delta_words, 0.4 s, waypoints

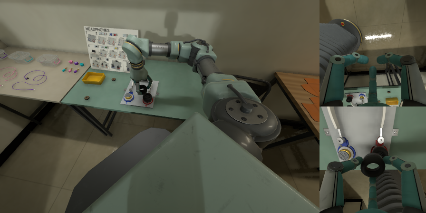R -105 464 448, 1 100 -1, 78 -1 -63, 54, tips 0 -35 146, 31 18 147, -30 17 147. L -468 382 -97, 0 100 0, -96 0 -28, 22, tips 0 19 133, 17 -10 132, -17 -9 133. Base. Head -41 55. Camera 582, 0 82 57, 100 0 0

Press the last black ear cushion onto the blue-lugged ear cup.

R left 104 down 5 away 15 tipaway 0 close 15t500502500i498499500m502499500 L near 1 open 1t500499500i500500500m500500500 B500500500 E501500
